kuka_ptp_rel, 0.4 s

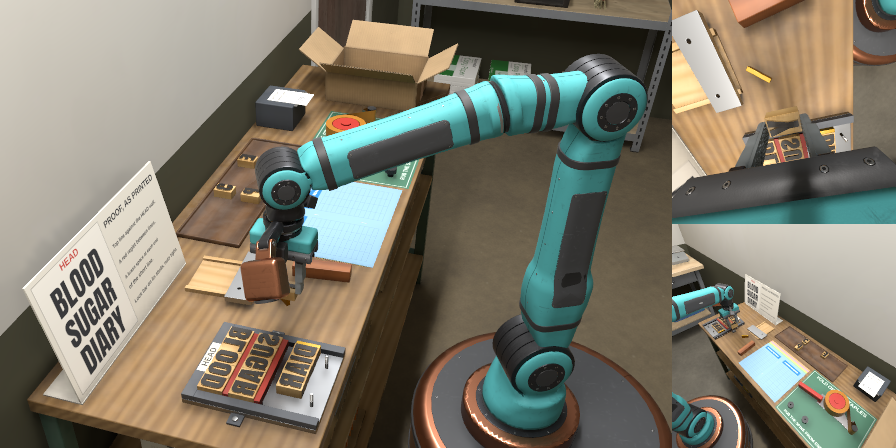R joints -3 -5 112 -1 74 -63, 590 23 101, 0 -1 -100, -92 40 0, 44. Camera 662 1046 942, -13 -81 -57, -99 14 2

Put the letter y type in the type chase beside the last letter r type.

PTP_REL {A1 -11.14, A2 2.99, A3 -2.34, A4 -0.02, A5 -0.68, A6 11.14}
GRIP(33.0)
